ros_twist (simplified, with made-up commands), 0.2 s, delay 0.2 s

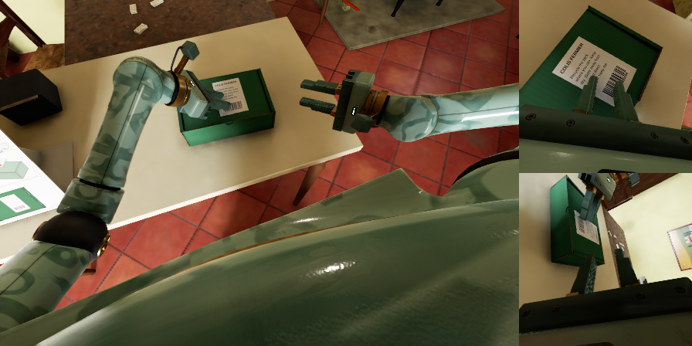R 405 -245 174, 75 62 -22, 31 -4 95, 30. L 528 -79 92, 16 -69 -71, -98 -20 -2, 26. Base. Camera 127 -22 548, 36 -14 -92, -38 -93 0

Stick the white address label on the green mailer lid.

right_twist: {linear: {x: 0.000, y: 0.000, z: 0.000}, angular: {x: 0.00, y: 0.00, z: 0.00}}
right_gripper: {position: 0.030}
left_twist: {linear: {x: 0.027, y: 0.233, z: 0.149}, angular: {x: -0.02, y: -0.01, z: 0.01}}
left_gripper: {position: 0.037}
cmd_vel: {linear: {x: 0.000, y: 0.000}, angular: {z: 0.00}}
